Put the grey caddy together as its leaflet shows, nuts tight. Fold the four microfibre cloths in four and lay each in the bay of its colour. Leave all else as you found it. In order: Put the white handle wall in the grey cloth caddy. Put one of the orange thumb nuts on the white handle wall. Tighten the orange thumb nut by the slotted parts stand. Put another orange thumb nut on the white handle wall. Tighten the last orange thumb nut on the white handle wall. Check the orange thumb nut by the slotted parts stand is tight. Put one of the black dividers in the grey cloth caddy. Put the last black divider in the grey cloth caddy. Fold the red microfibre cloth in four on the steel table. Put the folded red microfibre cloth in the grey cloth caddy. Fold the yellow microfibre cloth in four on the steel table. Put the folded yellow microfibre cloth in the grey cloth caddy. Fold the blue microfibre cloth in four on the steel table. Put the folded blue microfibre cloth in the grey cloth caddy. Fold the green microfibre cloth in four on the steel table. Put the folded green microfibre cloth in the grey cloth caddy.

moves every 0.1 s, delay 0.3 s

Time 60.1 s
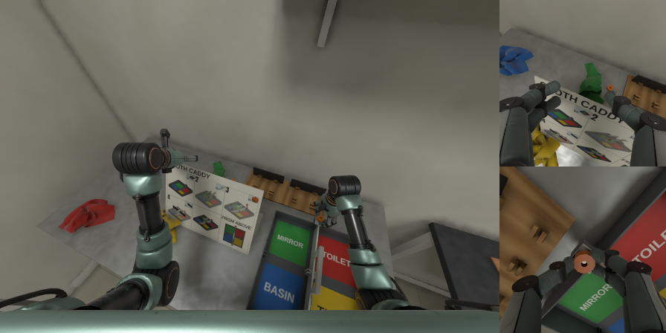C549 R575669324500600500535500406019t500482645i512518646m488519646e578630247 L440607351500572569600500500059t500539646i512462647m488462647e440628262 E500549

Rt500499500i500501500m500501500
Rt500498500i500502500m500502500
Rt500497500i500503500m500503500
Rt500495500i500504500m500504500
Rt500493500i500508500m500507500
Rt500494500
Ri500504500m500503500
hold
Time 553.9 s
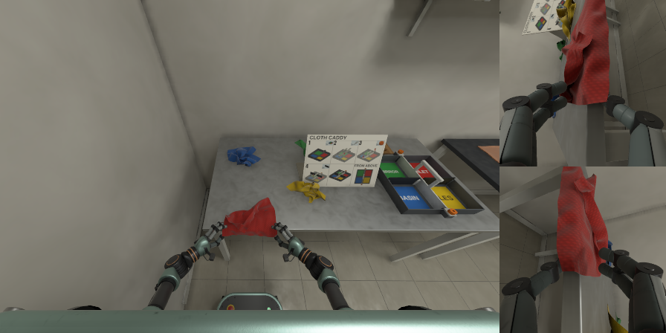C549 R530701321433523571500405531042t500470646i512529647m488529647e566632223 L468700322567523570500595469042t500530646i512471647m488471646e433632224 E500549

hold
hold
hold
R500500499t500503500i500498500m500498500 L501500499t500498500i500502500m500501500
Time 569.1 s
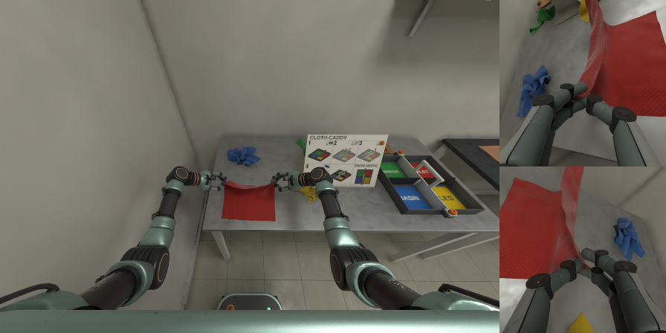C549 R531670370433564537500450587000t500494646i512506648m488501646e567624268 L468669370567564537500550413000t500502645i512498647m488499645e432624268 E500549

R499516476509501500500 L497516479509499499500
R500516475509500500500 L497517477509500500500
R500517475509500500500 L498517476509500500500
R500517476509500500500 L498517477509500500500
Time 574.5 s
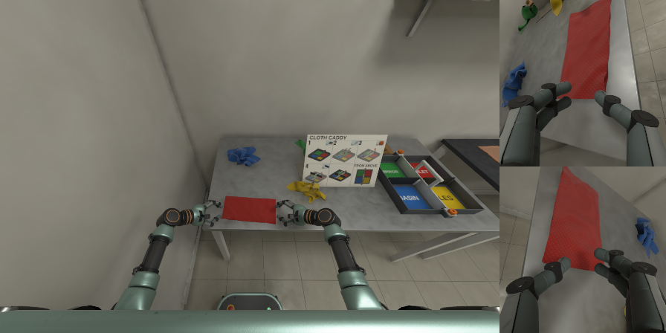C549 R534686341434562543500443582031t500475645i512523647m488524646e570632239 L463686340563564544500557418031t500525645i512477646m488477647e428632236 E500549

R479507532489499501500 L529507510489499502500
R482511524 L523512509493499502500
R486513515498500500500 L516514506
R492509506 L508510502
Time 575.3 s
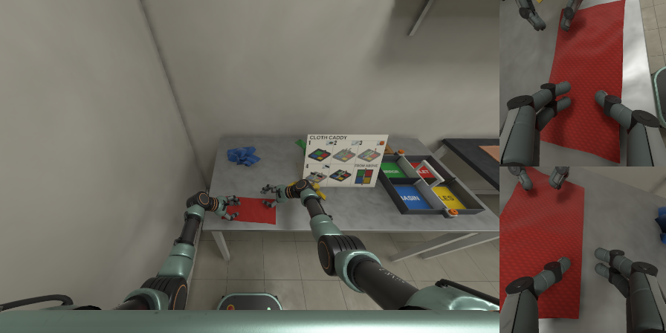C549 R519693363430567525501466594032t500475645i512524647m488524647e559620276 L483693346559576527499534406032t500525645i512476646m488476647e447630252 E500549

R500502499 L499503500
R500505498 L499506500500500499500
R500507497 L499507499
R500506498500500499500 L499506498
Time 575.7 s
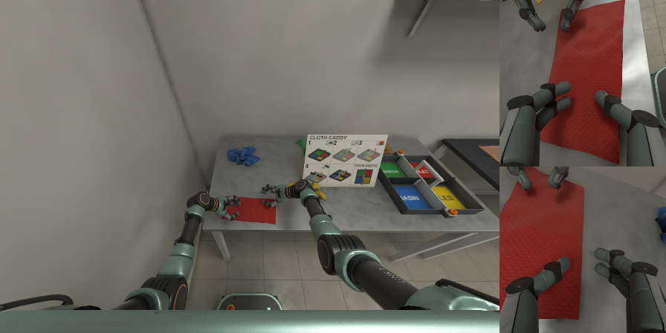C549 R519693364431567525501466594032t500475645i512524647m488524647e559620277 L483693347559576527499534406032t500525645i512476646m488476647e446630253 E500549

R500504498 L500503499
L500501499
hold
hold
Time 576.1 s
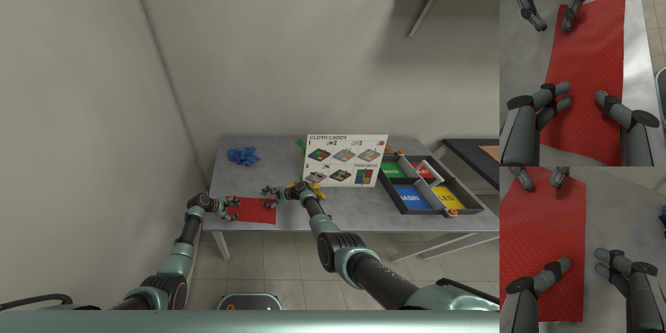C549 R519696363431568525501466594032t500475645i512524647m488524647e559619278 L483696346559576527500534406032t500525645i512476646m488476647e446630254 E500549

hold
R501499497500499500500t500499501 L499499502
R502499495500499501500 L499499504
R503499492 L498499507
R503499490 L497499508t500501501
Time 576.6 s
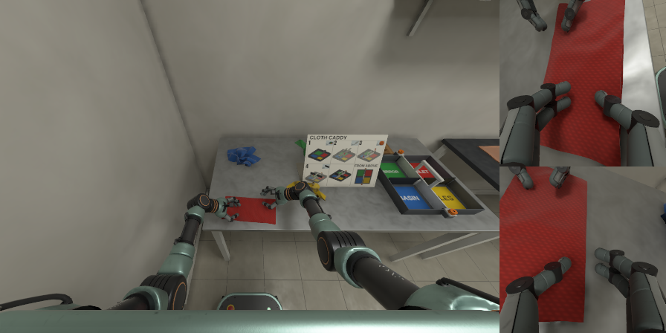C549 R519697363431568525500466594031t500476645i512524647m488524647e559619278 L483696347559576527500534406031t500525645i512476646m488476647e446630254 E500549

R503499488 L497499509
R503499487t500498500 L498499509
R502499488 L498500509
R502499489 L499500509
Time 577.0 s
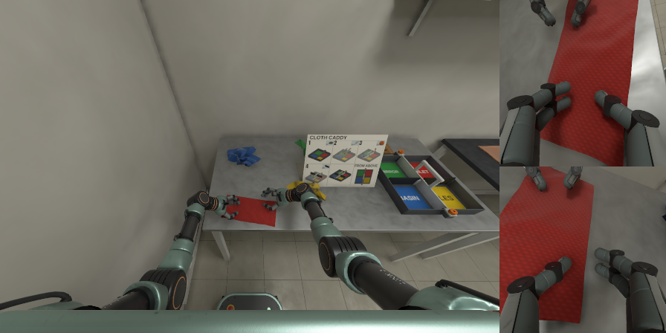C549 R520697359430567524500466594031t500476646i512524647m488524647e560622274 L482696350559576527500534406032t500525646i512476646m488476647e445629258 E500549

R501499489 L499500509
R500500488 L500500509
R499499488 L500500509t500500499
R498499488 L501500510
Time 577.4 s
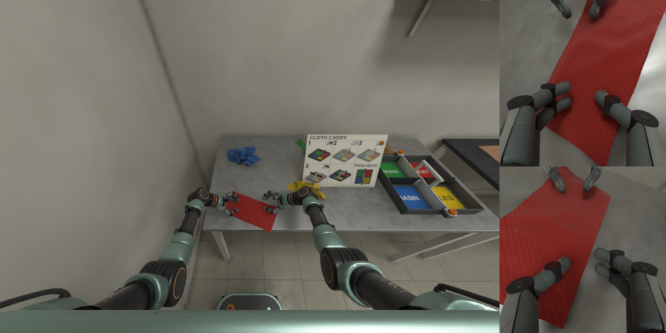C549 R521697355430567524500466594032t500475645i512524647m488524647e561625268 L481696354559576527500534406032t500525646i512476646m488476647e444627263 E500549

R497499489 L502499510
R497499489t500499501 L503499510
R497500489 L503499508
R496499489 L503499508t500500501
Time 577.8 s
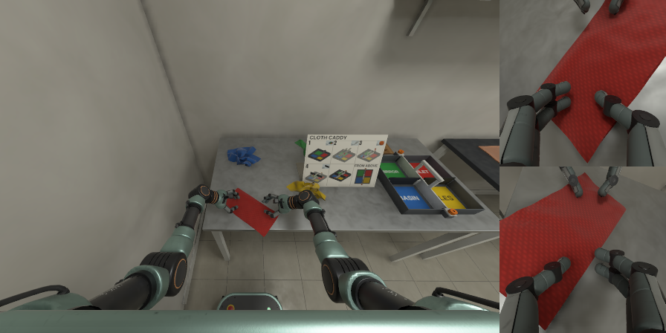C549 R521697351430567524500466594032t500475645i512524647m488524647e561627262 L481697359559576527500534406032t500525645i512476646m488476647e444625268 E500549

R495499489 L504499508
R495499490 L505499509
R494500490 L505499509
R494500491 L505499508t500501500
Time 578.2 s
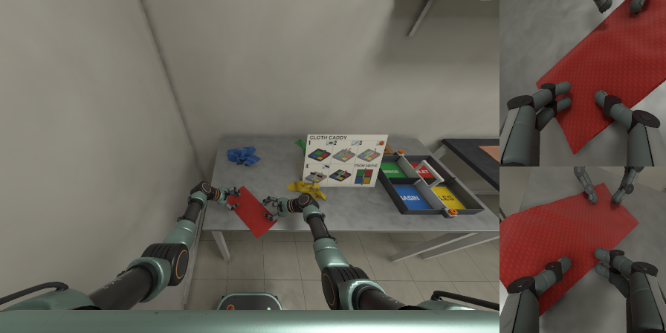C549 R519696347430567524500466594032t500475646i512524647m488524647e560629257 L483697362559576527500534406031t500525645i512476646m488476647e445622273 E500549

R493500490 L506499508
R493499491t500498500 L507499507
R492500491 L507499507
R492500492 L506499507
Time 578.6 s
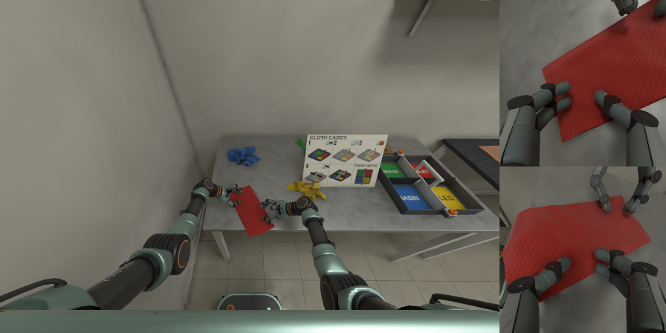C549 R517697343430567524500466594031t500475646i512524647m488524647e558630253 L485697366559576527500534406031t500524645i512476646m488476647e446619278 E500549

R492499493 L507499507t500501501
R492499494t500498500 L508499506
R493500495 L507499504
R495500496 L505499502
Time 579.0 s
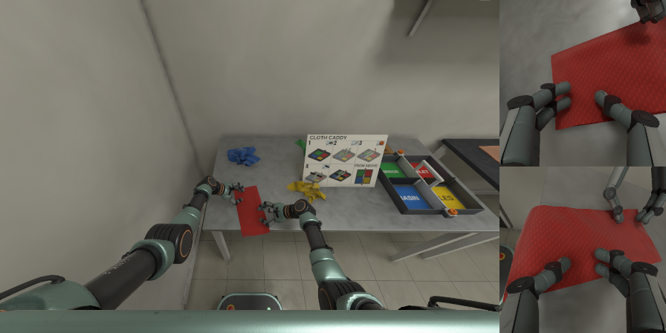C549 R514697340430567524500466594032t500475646i512524647m488524647e556631250 L488697370559576527500534406031t500525645i512476646m488476647e447614284 E500549

R497499497 Lt500502500
hold
hold
hold
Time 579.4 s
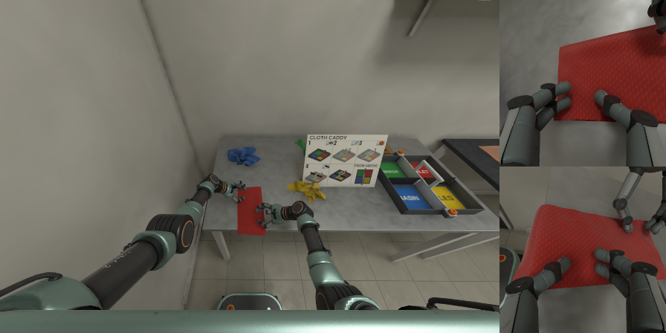C549 R512697339430567524500466594032t500475645i512524647m488524647e555631249 L490696371559576527500534406031t500525646i512476646m488476647e448612287 E500549

hold
R502493497503500500500t500494500i500505500m500505500 L498491495501500499500t500507500i500495500m500495500
R504486496505500500500t500493500 L495483492503500498500t500508500
R506483492507501499500t500496500 L493480487504501498500t500505500
R507486488509501499500 L492484477506501498500t500501500
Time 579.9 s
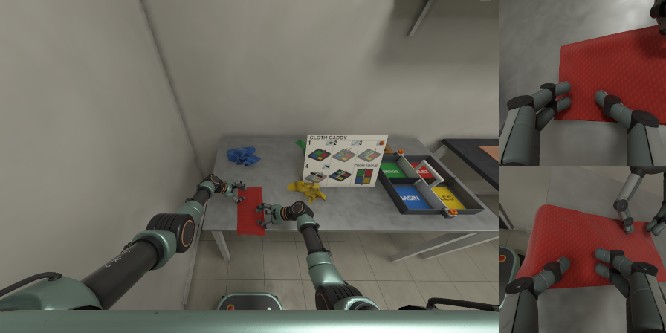C549 R511696338430567524500466594033t500474645i512524647m488524647e554632248 L490696371559576527500534406032t500525645i512476646m488476647e448613285 E500549

R508492485510500500500t500501500 L491490467508501497500t500498500
R509495483512500500500 L489495457510501497500
R509497480513501499500 L489496454511501497500t500499500
R509499478514501499500 L488497451511502498500
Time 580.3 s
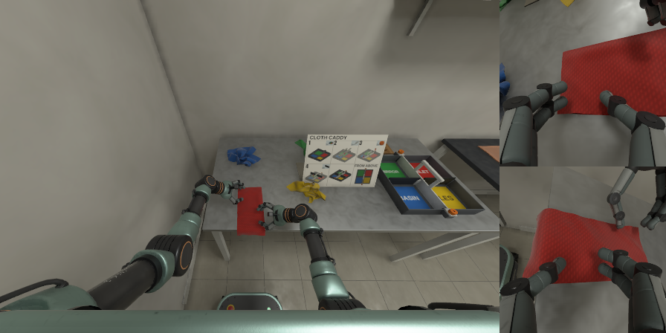C549 R514691335431565532500456590043t500469645i512528647m488529647e556633237 L487690364561572531500540408043t500532646i512471646m488471647e447625267 E500549

R509500478514500499500 L488497450512502498500
R509502478515500500500 L488498450512501497500
R508504478515501500500 L488499450512501497500
R508505479514501500500 L491502455513501498500
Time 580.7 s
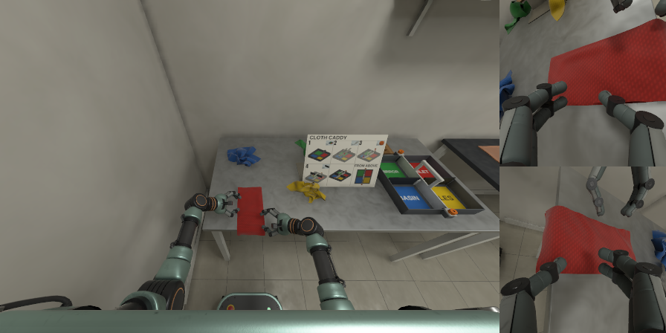C549 R518690328432559544500441580042t500469645i512529647m488529647e558633224 L482688346564565540499553415042t500530646i512471646m488471647e444633242 E500549

R508506478514501499500 L494507459516501499500
R508506478514500499500 L496511463517501499500
R507506479514500500500 L496512465517500499500
R505510483514500500500 L496515468517500500500
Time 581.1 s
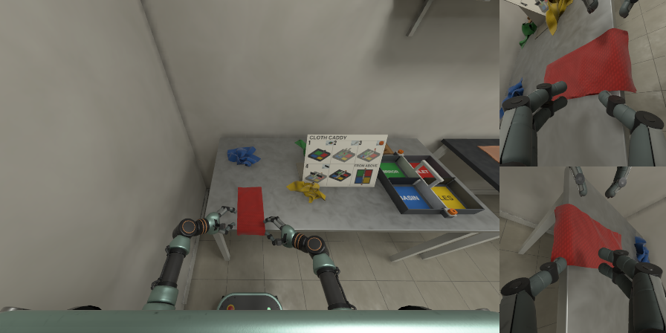C549 R521691320433549555500425567042t500469645i512529647m488529647e561631213 L478688328566555550500567426042t500530646i512471646m488471647e440632220 E500549

R503517487514501500500 L497518472518500500500
R502521490514500500500 L499522479518500500500
R501524492515500500500 L499527486518500500500
R501520495513500499500 L500524493515500500500
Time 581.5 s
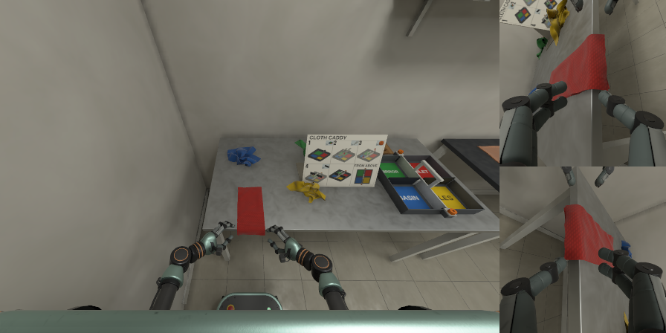C549 R524695313433538564500414551042t500469645i512529647m488529647e562629209 L477693315567542562500583444042t500530646i512471646m488471647e438630210 E500549

R501517495510500499500 L499520495512500500500
R500509497506500500500 L500511497508500500500
R500503498503500500500 L500504498
hold
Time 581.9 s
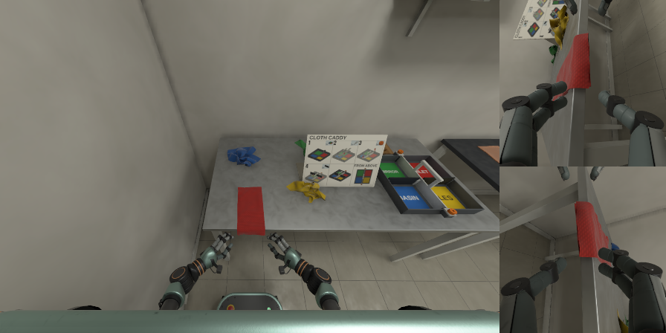C549 R524704310433525570500406534042t500469645i512529647m488529647e562631215 L477703309567526569500593464042t500530646i512471646m488471647e438631214 E500549

hold
R497500507 L503500507
R495500516 L507501515
R493501521499500500500 L509501520
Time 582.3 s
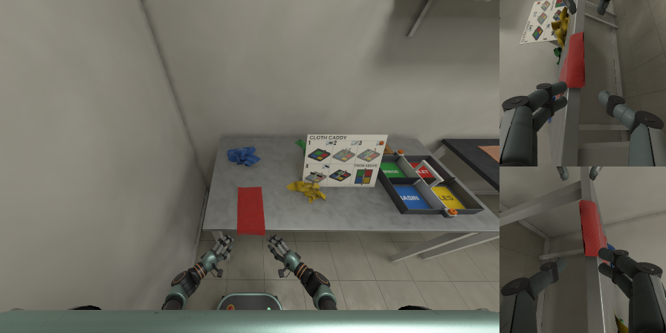C549 R524705309433522571500405530042t500469645i512529647m488529647e562631216 L477705309567523571500595469042t500530646i512471646m488471647e439631216 E500549

R493501520 L510501520500500501500
R491501518 L511500519
R490499517 L512500517
R488499516 L512500516
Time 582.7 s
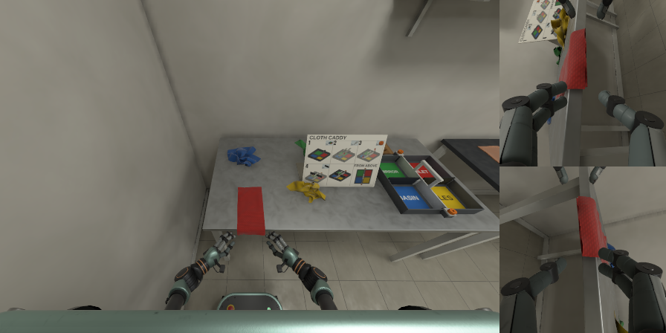C549 R522706315433523571500405531042t500469645i512529647m488529647e560632222 L479706315567523571500595469042t500530646i512471646m488471647e441632222 E500549

R488499514 L513499515
R490499509 L511498510
R494497502 L506497502
R497493497 L503494496
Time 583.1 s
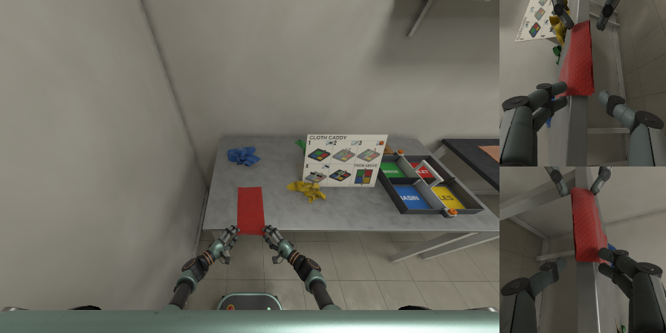C549 R518706322433523571500405531042t500469645i512529647m488529647e557633229 L484706322567523571500595469042t500530646i512471646m488471647e444633229 E500549

R499490493 L501490493
R500488494 L500488494
R500487497 L500486497
R500487498 L500487498
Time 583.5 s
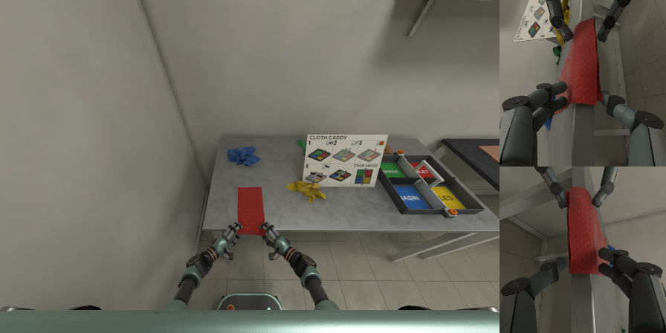C549 R516704323433523571500405531042t500469645i512529647m488529647e556633226 L487705323567523571499595469042t500530646i512471646m488471647e445633226 E500549

R499489498 L500489498
R499493498 L500493498
hold
hold
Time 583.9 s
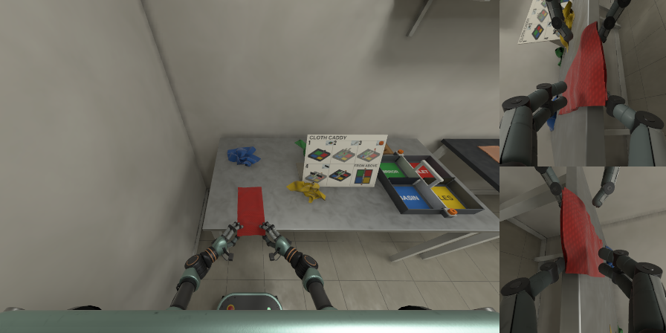C549 R516700322433523571500405531042t500469645i512529647m488529647e556632221 L487700322567524571499595469042t500530646i512471646m488471647e445632221 E500549

hold
hold
Rt500503500i500497500m500497500 L500500499t500497500i500503500m500503500
R500500498t500504499i500497499m500497499 L500500498t500495499m500504499
R500501497t500503500i500497500m500497500 L500500498t500497500m500504500
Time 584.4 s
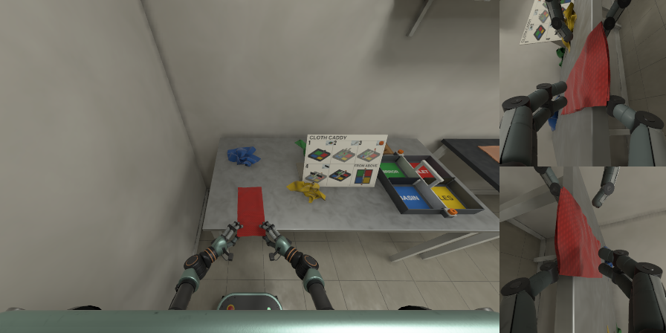C549 R516699322433523571500405531042t500469645i512529647m488529647e556632221 L487699322567523571499595469042t500530646i512471646m488471647e445632221 E500549

Rt500502500i500498500 L500500498t500497499i500502500m500503499
R500500498t500508498i500494499m500494499 L500501498t500491497i500507498m500508498
R500500498t500504500i500495500m500496500 L500501498t500496500i500504500m500505500
R500501498t500503500m500496500 L500500498i500504501
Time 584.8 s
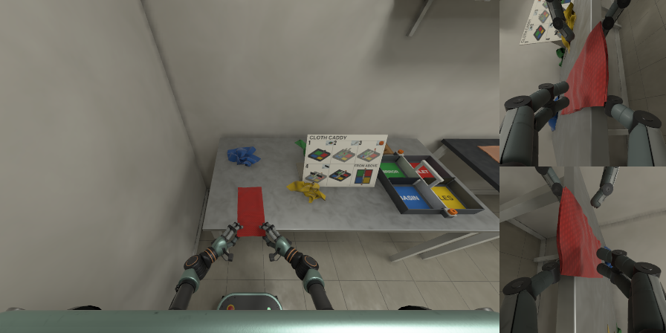C549 R516699321433523571500405531036t500473645i512526646m488526646e556632221 L487699321567523571499595469035t500526645i512474646m488475647e445632221 E500549

R500501498t500502502i500497501m500497501 L500500498t500499502i500502501m500502501
R500500498t500503501i500496501m500496501 L500501497t500497501i500504501m500504501
R500500498t500504500i500495500m500496500 Lt500496500i500505500m500505500
R500500497t500505500i500494500m500495500 L500500498t500495500i500505500m500505500
